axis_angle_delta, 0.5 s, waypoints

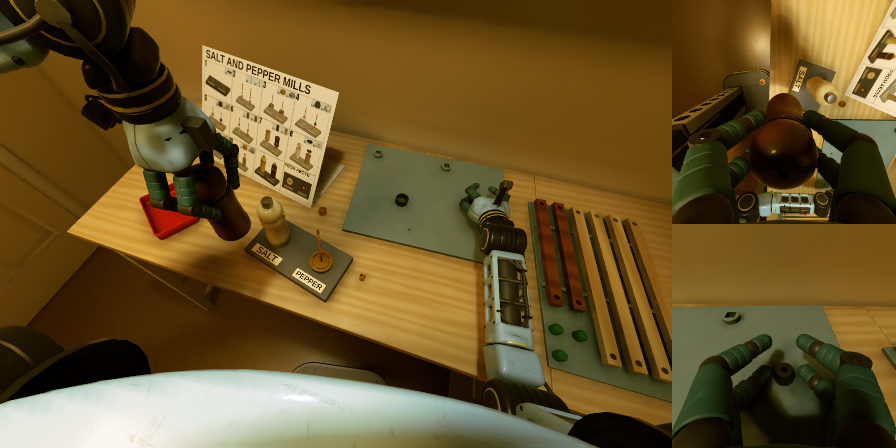R 624 -322 39, 91 -14 -40, -15 -99 0, 23, tips 19 -19 131, 19 20 131, -19 23 132, -19 -21 131. L 326 209 321, 1 -3 -100, 99 -13 1, 35, tips 19 26 131, 19 -26 131, -19 -27 131, -19 27 130. Base. Camera 121 10 608, 53 7 -84, 13 -99 0

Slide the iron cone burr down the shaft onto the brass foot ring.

right position: 0.0 0.0 -0.2; rotation: 0.65 0.76 -0.04 0.3; gripper: 1.2; thumb: 0.0 0.4 0.0; index: 0.0 -0.5 0.0; middle: 0.0 -0.7 -0.1; ring: 0.0 0.6 -0.1
left position: 0.0 0.0 0.0; gripper: 2.0; thumb: -0.1 -0.9 -0.2; index: 0.1 1.5 -0.4; middle: 0.1 1.9 -0.6; ring: 0.1 -2.1 -0.7
